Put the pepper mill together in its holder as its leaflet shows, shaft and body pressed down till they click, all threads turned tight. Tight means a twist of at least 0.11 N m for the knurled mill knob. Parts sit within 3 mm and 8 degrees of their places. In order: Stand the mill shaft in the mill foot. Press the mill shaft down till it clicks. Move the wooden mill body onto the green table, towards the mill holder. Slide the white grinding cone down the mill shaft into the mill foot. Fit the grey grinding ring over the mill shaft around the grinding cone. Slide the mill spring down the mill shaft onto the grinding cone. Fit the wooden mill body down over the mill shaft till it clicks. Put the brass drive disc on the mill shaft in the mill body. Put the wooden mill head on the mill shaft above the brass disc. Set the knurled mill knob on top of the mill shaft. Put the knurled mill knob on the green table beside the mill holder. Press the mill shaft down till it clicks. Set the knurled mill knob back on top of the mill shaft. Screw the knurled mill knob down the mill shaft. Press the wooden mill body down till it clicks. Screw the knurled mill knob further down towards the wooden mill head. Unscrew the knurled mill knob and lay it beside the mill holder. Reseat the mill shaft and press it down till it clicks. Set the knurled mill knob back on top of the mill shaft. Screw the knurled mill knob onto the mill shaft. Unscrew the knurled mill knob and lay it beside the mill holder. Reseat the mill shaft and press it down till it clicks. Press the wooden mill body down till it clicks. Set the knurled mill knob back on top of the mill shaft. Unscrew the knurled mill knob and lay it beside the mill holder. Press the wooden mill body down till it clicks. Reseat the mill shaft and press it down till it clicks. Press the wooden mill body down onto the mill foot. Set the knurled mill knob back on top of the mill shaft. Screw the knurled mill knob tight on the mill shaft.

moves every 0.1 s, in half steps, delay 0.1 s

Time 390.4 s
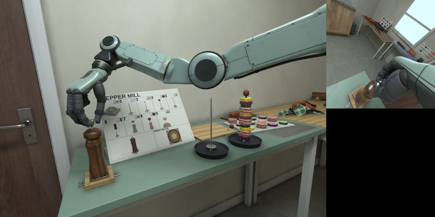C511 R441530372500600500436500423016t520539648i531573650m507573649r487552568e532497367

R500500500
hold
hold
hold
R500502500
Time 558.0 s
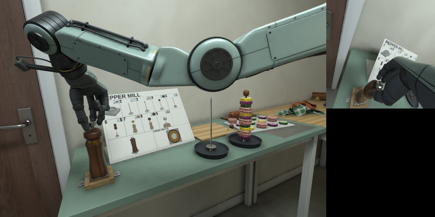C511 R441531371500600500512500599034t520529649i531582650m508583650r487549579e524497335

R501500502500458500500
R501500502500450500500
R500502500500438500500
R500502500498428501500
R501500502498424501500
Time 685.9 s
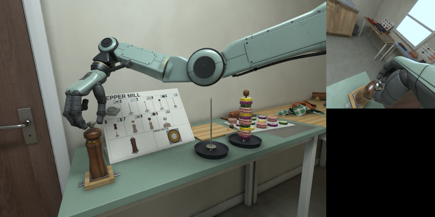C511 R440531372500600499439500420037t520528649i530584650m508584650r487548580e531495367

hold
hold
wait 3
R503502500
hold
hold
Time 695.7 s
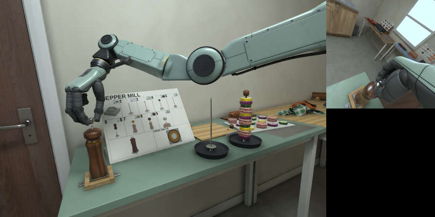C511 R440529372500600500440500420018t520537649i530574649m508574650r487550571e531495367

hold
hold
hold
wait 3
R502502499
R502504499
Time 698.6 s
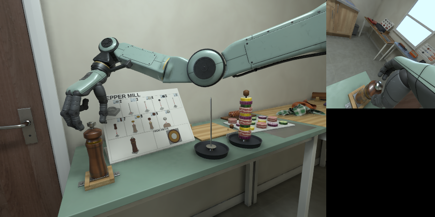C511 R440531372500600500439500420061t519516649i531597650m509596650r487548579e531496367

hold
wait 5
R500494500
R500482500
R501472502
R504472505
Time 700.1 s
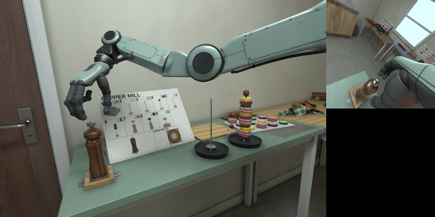C511 R443524377500600500439500420065t519514649i531598650m509598650r487549580e532492370

R507506518
R502506506
R501506502
hold
hold
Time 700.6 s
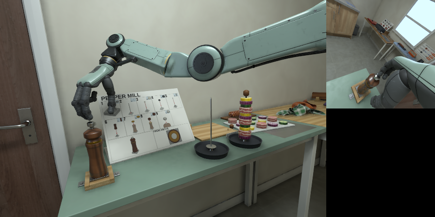C511 R444525381500600499439500420065t519514649i531598650m509598650r487549580e533492373

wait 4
R500502500
R500504500
R500506500
R500506500
R500506500
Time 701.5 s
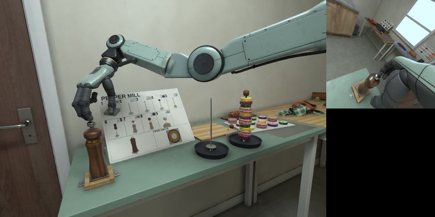C511 R444526381500600499439500420065t519514649i531598650m509598650r487549580e533493372

hold
R500508500i500500501
hold
hold
hold
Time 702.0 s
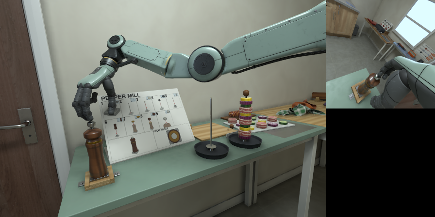C511 R444526381499600499439499420065t519514649i531598650m509598650r487549580e533493373

Ri501501500
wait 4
R500504500i500501500
R500502500
R499500498
R500496497
R502492499
R500492500
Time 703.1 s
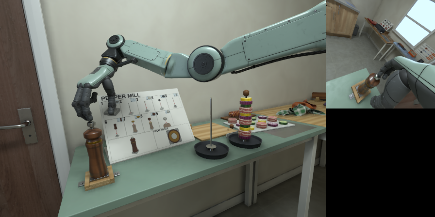C511 R444526381500600499439499420066t519514649i531599650m509598650r487549580e533493372

hold
R500498500
hold
hold
R498498494t500502500i500498500m500498500
R495496488t500505500i500495500m500495500
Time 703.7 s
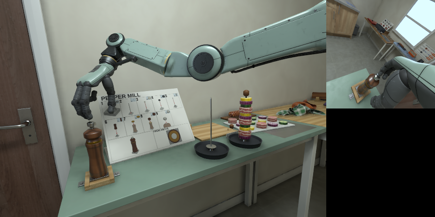C511 R444525381500600499439500420066t519514649i531599650m509598650r487549580e532492372

R492496478t500509500i500491500m500491500
R489498472t500511500i500490500m500490500
R487500469t500510500i500489500m500494500
R488502471t500502500i500498500m500498500r500500499
R492504478t500498500i500499500m500499500r500500501
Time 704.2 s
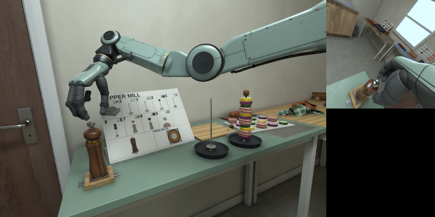C511 R441524374500600500439500420041t520526649i531586650m508588650r487548579e531492368

R494506487t500501500i500498500m500496500r500500501
R496504493t500501500i500498500m500499500
Rt500506499i500496499m500498499r500500498
Rt500503500i500499500m500499500r500500499
Rt500503500i500498500
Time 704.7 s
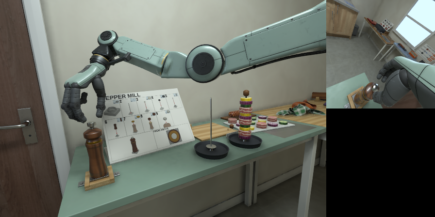C511 R440525371500600500439500420036t520529649i531584650m508585649r487548579e530493367

Rt500503500i500498500m500498500r500500497
Rt500501500i500499500m500499500r500500501
Rt500499500i500501500
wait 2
R500510500
R500518500
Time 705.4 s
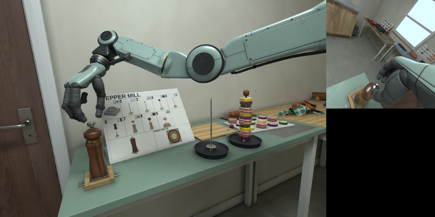C511 R440525371500600500439500420036t519529649i531584650m508583650r487548580e531493367

R500522500
R500520500
R501516502
R500510500
R500504500
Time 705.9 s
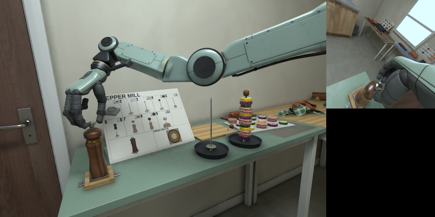C511 R440530372500600500440500420036t519529649i531584650m508583650r487548580e531495367

R500502500
hold
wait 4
Rt500504500i500497500m500497500
Rt500505500i500495500m500495500
Rt500505500i500495500
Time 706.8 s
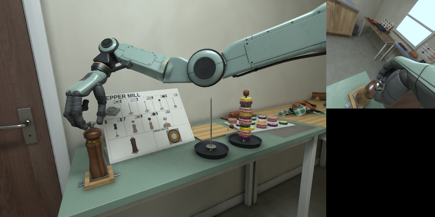C511 R440531372500600500439500420031t520531649i531581650m508581650r487548580e531496367

Rt500505500i500495500m500495500
Rt500504500i500495500m500495500
Rt500504500i500495500m500495500
Rt500501500i500495500m500495500
Rt500499500i500495500m500495500
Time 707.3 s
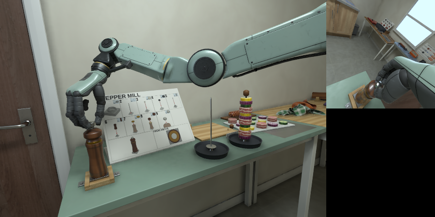C511 R440531372500600500439500420019t520536649i531574650m508574650r487548580e531496367

Rt500502500i500499500m500500499r500500499
Rm500501499
Rt500503499r500500498
hold
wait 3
Rt500505499i499498499m500498500r500500499
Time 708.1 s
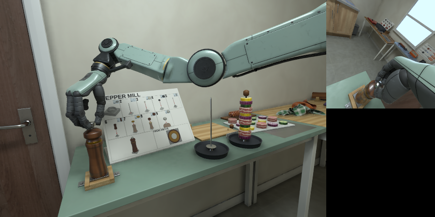C511 R440531372500600500439500420019t520536649i531574650m508574649r487548578e531496367

R500498500r500500497
Rt501506499r500500496
R500496500i500497499
Rr500501497
Rm499498499
Rr500501498
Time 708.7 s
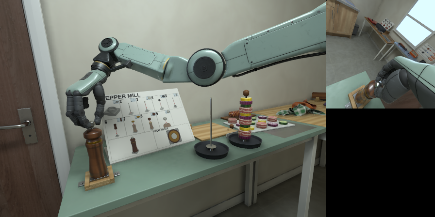C511 R440531372500600500439500420018t520537649i531574650m508574650r487549573e531496367

hold
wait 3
R502500499
R502502499
hold
R500504500500502500500
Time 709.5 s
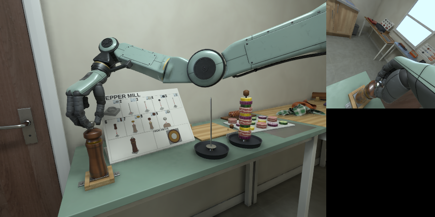C511 R441531372500600500439500420017t520537649i531573650m508574649r487550572e531496367

R500504500500512500500
R501502502500524500500
R502502499500530500500
R502504499502530499500
R500502500502530499500
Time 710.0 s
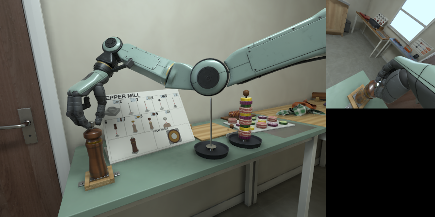C511 R441531372500600500428499431017t520537649i531573650m508574649r487550572e534503366

R500502500500528500500
R500504500500516500500
R500502500
R500500500
R500498500500500500500
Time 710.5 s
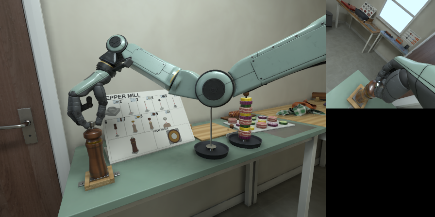C511 R441531372500600500416500445017t520537649i531573650m508574649r487550572e536510363

hold
R500496500
hold
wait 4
R500502500t500504499i499497499m501498500
hold
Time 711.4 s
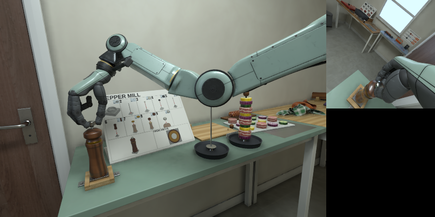C511 R441531372500600500416500445017t520537649i531573650m508574650r487550572e536510363

R502504499
R502504499500502500500
R500502500500514500500
R500502500500524500500
R500502500500528500500
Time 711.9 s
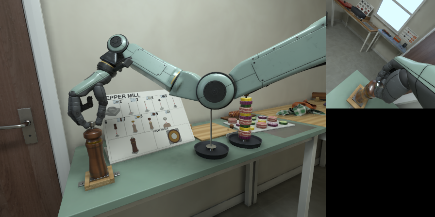C511 R441531372500600500411500454017t519537649i531573650m509573650r487550572e537513362

R500502500500530500500
R500502500500532500500
R500504500500528500500
R500502500502516499500
hold
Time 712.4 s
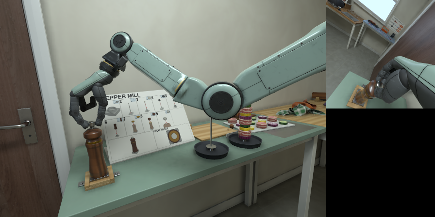C511 R441531372499600500403499477017t519537649i531573650m509573650r487550572e539518359

R500500500
R500498500
R500498500
R500496500
hold
hold
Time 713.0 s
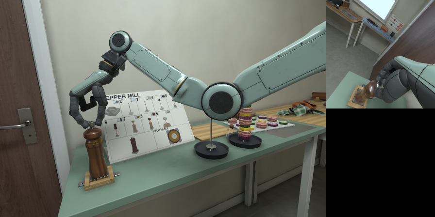C511 R441531372500600500403500477017t519537649i531573650m509573650r487550572e538518358

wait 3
R500500500
R500504500
hold
R500504500500504500500
R500504500500514500500
R502502499499524498500
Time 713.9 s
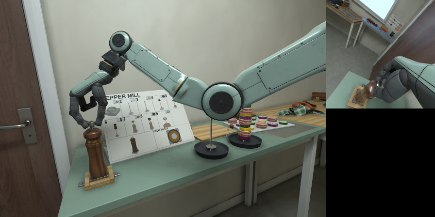C511 R441531372500600500402500480017t519537649i531573650m509573650r487550572e539519358

R502502499499528498500
R500502500500530500500
R499502498500530500500
R500502500500528500500
R500502500502518499500
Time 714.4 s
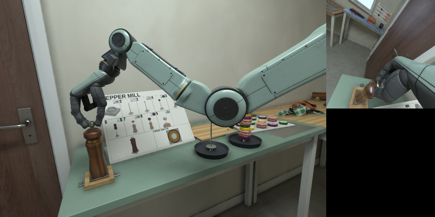C511 R441531372500600499400500507017t519537649i531573650m509573650r487550572e539522353

hold
R500500500
R500498500
hold
R500496500
hold
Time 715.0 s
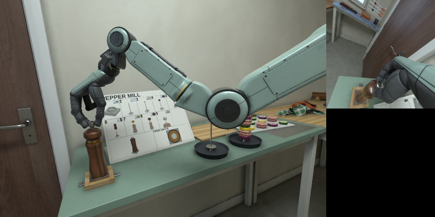C511 R441531372500600500401500513017t519537649i531573650m509573650r487550572e539522353

Rt501505499i500498500m499497498
hold
hold
hold
R500496500
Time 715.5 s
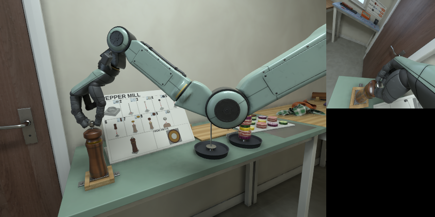C511 R441530372500600500401500513017t520537649i531573650m508573649r487550572e539522353

R500492500
R500492500
R500494500
hold
hold
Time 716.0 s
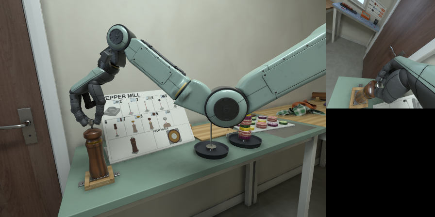C511 R441529372500600500401500513017t520537649i531573650m508573649r487550572e539521353

hold
Rt500505499i499498499m500499499
hold
hold
R502498499
R502498496
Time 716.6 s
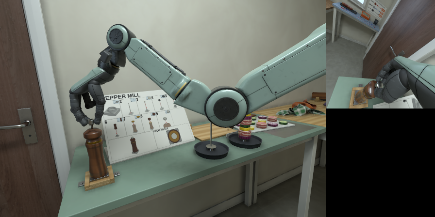C511 R441529372500600500401500513017t520537649i531574650m508574649r487550572e539521353

R502500496
R503500497
hold
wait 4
R498500501t501512497i499493498m500494498
R497500505500496500500t502523492i498487496m500489496
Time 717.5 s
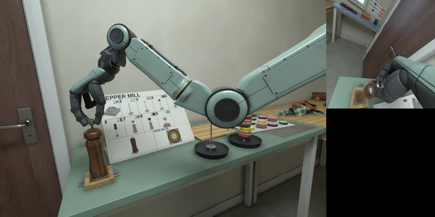C511 R441529371500600500401500513017t520537649i531574650m508574649r487550572e539521353

R497500505500478500500t504533486i497482493m499484493r500501498
R500500503500456500500
R501502502498438501500t503532487r500501497
R500502503498426501500m500485493
R498500501500426500500r500501498
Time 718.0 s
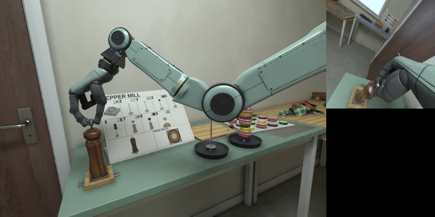C511 R441530372500600500403500475014t520540648i530573650m507572649r487551569e537515360

R500500500498432501500
R500500500498438501500
R501498502500446500500
R500498500499456498500
R500500500499476498500
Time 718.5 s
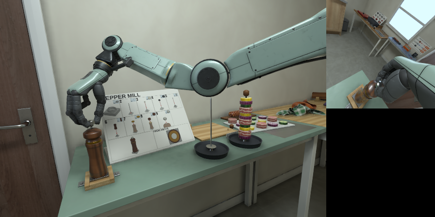C511 R440530372500600500434500424014t519539648i530573649m508572649r487552568e531496367

hold
hold
hold
hold
R500502500
R500506500
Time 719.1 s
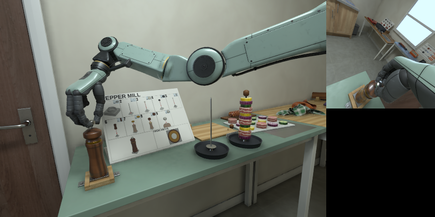C511 R440530372500600500439500420014t519539648i530573649m508572649r487552568e531495367

R500508500
R500508500
R502512499
R502516499500498500500
R500518500
